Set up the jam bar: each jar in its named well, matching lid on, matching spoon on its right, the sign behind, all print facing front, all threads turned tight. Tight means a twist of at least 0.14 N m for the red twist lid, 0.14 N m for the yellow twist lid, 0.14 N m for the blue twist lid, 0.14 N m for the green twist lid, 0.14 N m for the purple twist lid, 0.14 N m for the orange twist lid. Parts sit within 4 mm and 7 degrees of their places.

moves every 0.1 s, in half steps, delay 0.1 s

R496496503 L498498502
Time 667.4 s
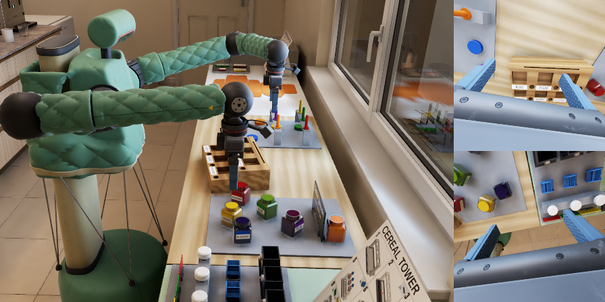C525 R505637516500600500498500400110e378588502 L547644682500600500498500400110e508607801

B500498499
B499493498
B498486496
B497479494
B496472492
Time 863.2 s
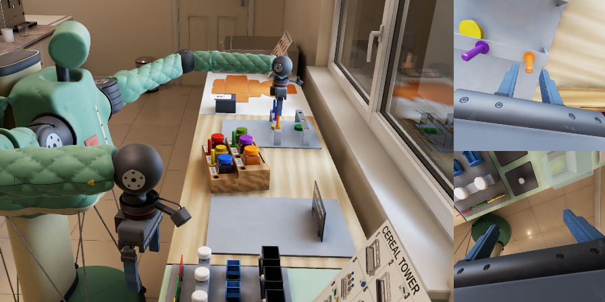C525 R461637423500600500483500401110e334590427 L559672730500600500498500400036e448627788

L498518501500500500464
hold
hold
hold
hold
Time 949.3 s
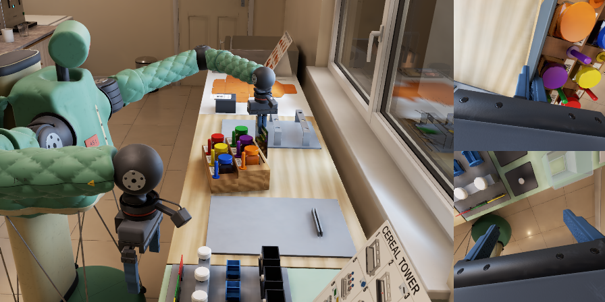C525 R461637422500600500483500401110e334590427 L534665659501600495401500484003e470618770

L492504500500498500500
L492504500
L494504501
L494504501
L494502501
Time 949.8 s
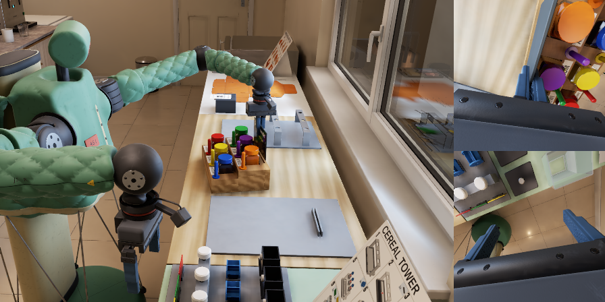C525 R461637422500600500483500401110e334590427 L533666658501600495401500483003e470618770

L492500500
L492500500
L493502503
L497502503
L501504506
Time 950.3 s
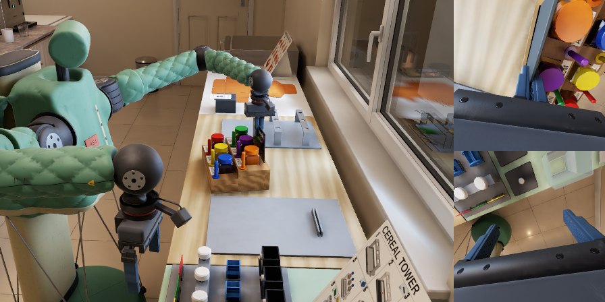C525 R461637423500600500483500401110e334590427 L532667658502600495401501484003e470618771

L500506508501498502500
L498506508504500501500
L499504504508500502500
L500506502508500502500
L500508502
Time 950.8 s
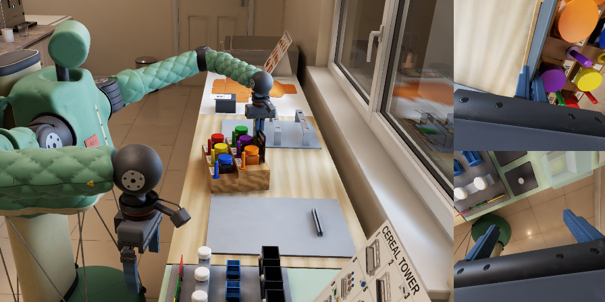C525 R461637422500600500483500401110e334590427 L532669658500600498401500483003e470619770

L500510502
L497510503
L497510503
L498510501
L498508501
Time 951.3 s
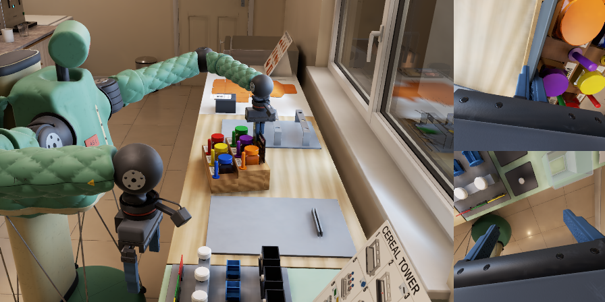C525 R461637423500600500483500401110e334590427 L532672658500600499401500484003e471620769

hold
L499500504
L499500504500500500500
hold
L499500504500500500510
L499500504500500500508
hold
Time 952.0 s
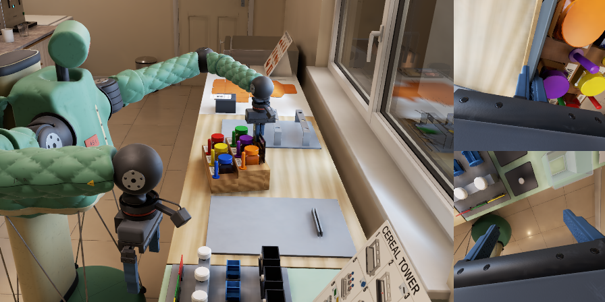C525 R461637422500600500483500401110e334590427 L532673658500600500401500483004e472620769

hold
L498494501
L498482501
L498464501e503482495
L498434501
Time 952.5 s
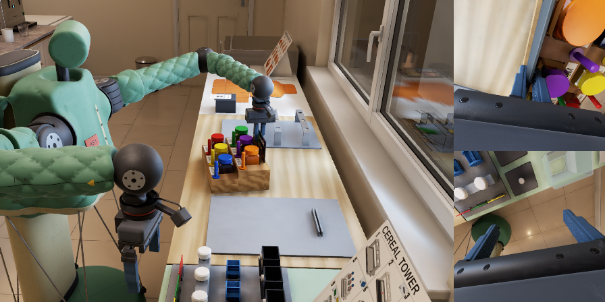C525 R461637423500600500483500401110e334590427 L532672658500600500401500484011e472620769

L494406501
L478392497500498500500
L460392495500492500540e495456497
L442410492500470500540
L432436492500448500540
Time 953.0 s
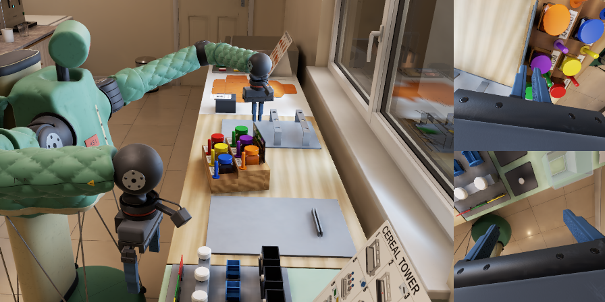C525 R461637423500600500483500401110e334590427 L528648657500600500402500481011e470610768

L430456492500432500540
L432470492500422500540e489476504
L432478492500418500540e489478504
L434482491498418500528e489480504
L432484490498416501500e490478500
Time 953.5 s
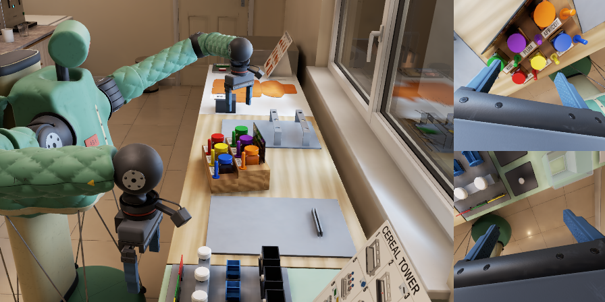C525 R461637423500600500483500401110e334590427 L509637654500600501433501426101e466603770

L432486492500418502500e490476500
L432486492500422500500e490476500
L430484490500426500500e492476498
L430486490498448501500e492480498
L434486493498470501500e492482498
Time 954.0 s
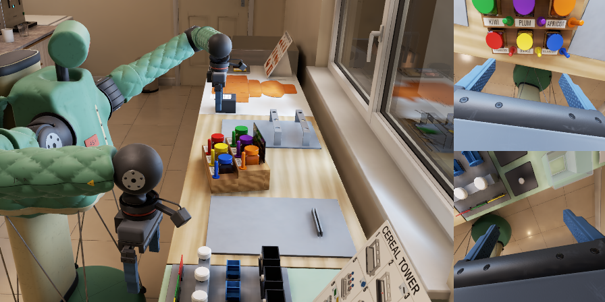C525 R461637422500600500483500401110e334590427 L491633651501600501503501400110e461596772

L448488496500486500500
L468492497
L484496498
hold
L497498503
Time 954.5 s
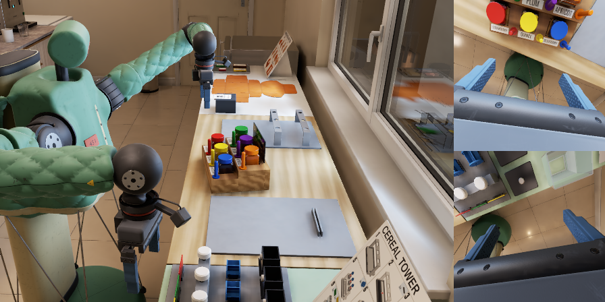C525 R461637422500600500483500401110e334590427 L480631649500600500516500401110e459593772

hold
hold
hold
hold
hold
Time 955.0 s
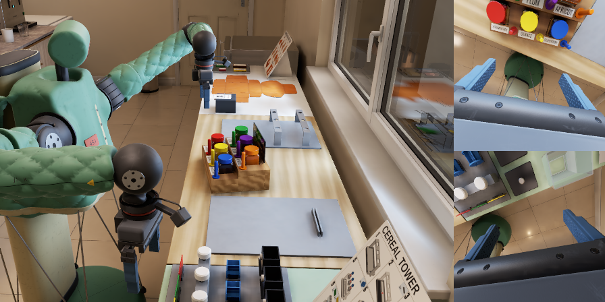C525 R461637423500600500483500401110e334590427 L479631649500600500516500401110e459593772

hold
hold
hold
hold
hold
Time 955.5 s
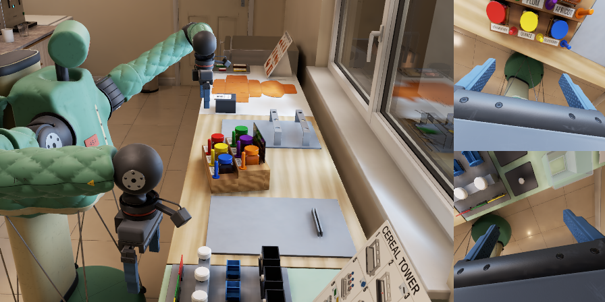C525 R461637423500600500483500401110e334590427 L479631649500600500516500401110e459593772

done
